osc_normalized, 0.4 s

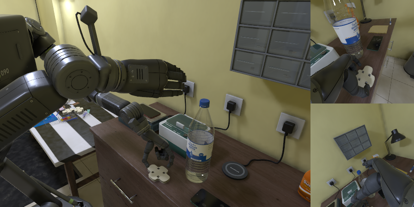R 562 -177 436, 12 88 -46, 99 -8 12, 96, tips 15 -12 123, 21 106 124, 4 106 125, -13 107 122, -28 104 102. L 565 -50 42, 1 -42 -91, -100 -2 0, 42, tips 15 -8 118, 15 -86 119, 6 -43 74, -10 -40 66, -22 -39 60. Camera 589 -673 606, -5 90 -44, 100 6 0

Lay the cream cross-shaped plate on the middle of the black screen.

[0.000, 0.000, 0.000, 0.000, 0.000, 0.000, -1.00, 0.000, 0.000, 0.000, 0.000, 0.000, 0.000, 0.000, 0.000, 0.000, 0.000, 0.000, 0.000, 0.000, 0.000, 0.000, 0.010, 0.004, -0.134, 0.001, 0.000, -0.014, 0.13, 0.000, 0.000, 0.000, 0.000, 0.000, 0.000, 0.000, 0.000, 0.000, 0.000, 0.000, 0.000, 0.000, 0.000, 0.000]
